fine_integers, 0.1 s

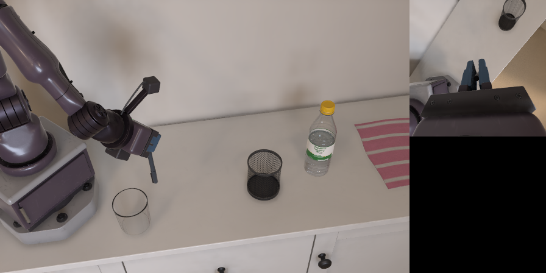R 257 137 1057, -1 64 -77, 100 2 0, 9. Camera 740 -250 1646, -47 54 -70, 79 61 -5
25746,13681,105750,-17973,-18418,-6522,868

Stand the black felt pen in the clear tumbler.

23193,10128,104454,-17288,-18958,-6150,10
